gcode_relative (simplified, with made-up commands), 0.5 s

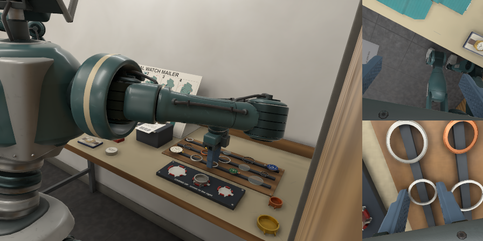R 397 -392 25, 0 0 -100, 97 -26 0, 39. L 342 293 224, 0 0 -100, 0 -100 0, 110. Base. Camera -388 -502 486, 89 27 -37, 32 -95 7

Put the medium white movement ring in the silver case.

T1 G91 G1 X-16.8 Y2.2 Z21.2 A0.0 B0.0 C0.0 S34.0
